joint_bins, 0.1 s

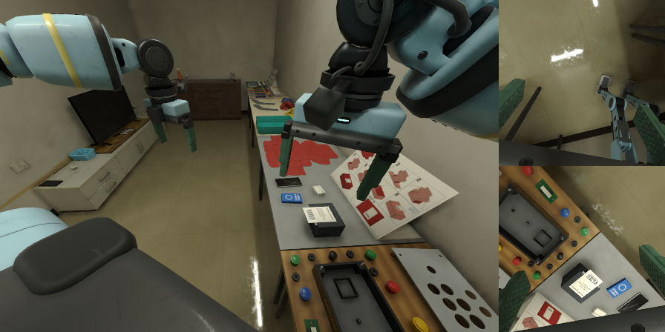R joints 120 5 -67 90 -73 113 -88, 365 29 471, 0 0 -100, 0 100 0, 110. L joints -6 125 25 99 122 -85 22, 420 424 413, 0 0 -100, 0 -100 0, 110. Torso joints 488. Base. Camera 130 39 647, 72 37 -59, 45 -89 0

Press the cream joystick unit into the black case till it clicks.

128 128 128 128 128 128 128 255 128 128 128 128 128 128 128 255 128 128 128 128
